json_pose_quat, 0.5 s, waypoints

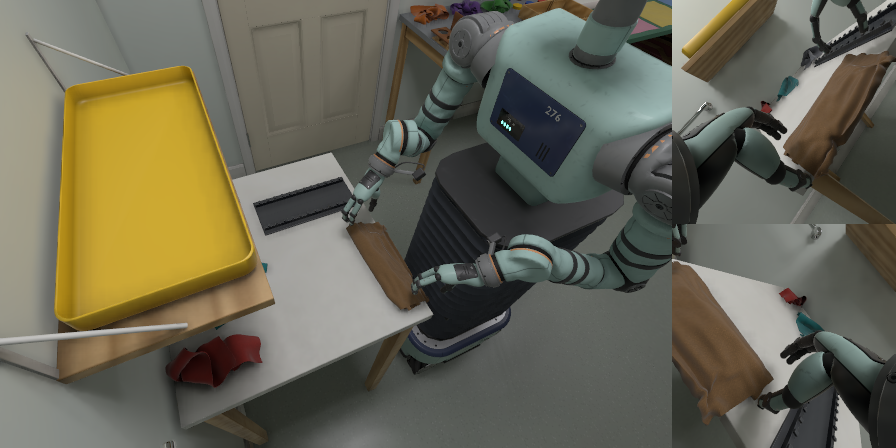R 392 -99 61, 9 6 -99, 95 29 10, 58, tips 13 4 105, 18 75 105, 3 76 105. L 337 131 45, 30 -12 -94, -90 30 -33, 63, tips 13 -1 105, 18 -77 105, 3 -77 105. Base. Camera 673 336 709, -26 -53 -80, -91 40 3
{"right": {"position": [0.392, -0.099, 0.061], "rotation": [0.019, 0.595, 0.802, 0.050], "gripper": 0.058, "thumb": [0.013, 0.004, 0.105], "index": [0.018, 0.075, 0.105], "middle": [0.003, 0.076, 0.105]}, "left": {"position": [0.337, 0.131, 0.045], "rotation": [0.088, -0.574, 0.802, -0.141], "gripper": 0.063, "thumb": [0.013, -0.001, 0.105], "index": [0.018, -0.077, 0.105], "middle": [0.003, -0.077, 0.105]}, "base": [0.000, 0.000, 0.000]}

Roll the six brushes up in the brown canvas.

{"right": {"position": [0.398, -0.096, 0.056], "rotation": [0.010, 0.652, 0.758, 0.022], "gripper": 0.059}, "left": {"position": [0.365, 0.128, 0.050], "rotation": [0.046, -0.651, 0.755, -0.062], "thumb": [0.012, -0.002, 0.105], "middle": [0.003, -0.076, 0.105]}}
